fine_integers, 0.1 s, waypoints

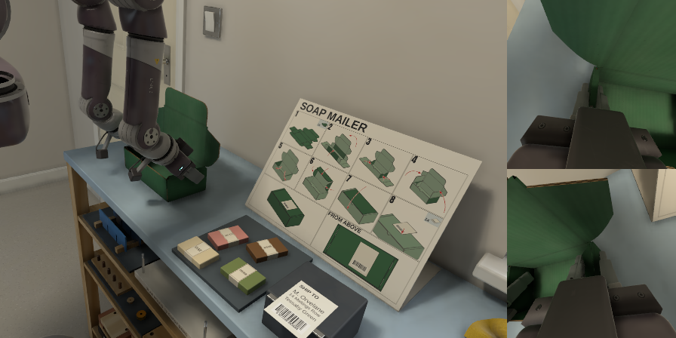R 489 -98 56, 72 14 -68, -2 -97 -22, 30. L 492 116 28, 68 0 -73, -1 -100 -2, 13. Base. Camera 0 -763 479, 66 62 -43, 72 -69 11
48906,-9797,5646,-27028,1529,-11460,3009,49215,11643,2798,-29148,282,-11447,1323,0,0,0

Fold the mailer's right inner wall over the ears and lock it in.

49006,-9959,4117,-28446,718,-11886,2110,49323,11652,2364,-28984,234,-11766,29,-14,-33,-1
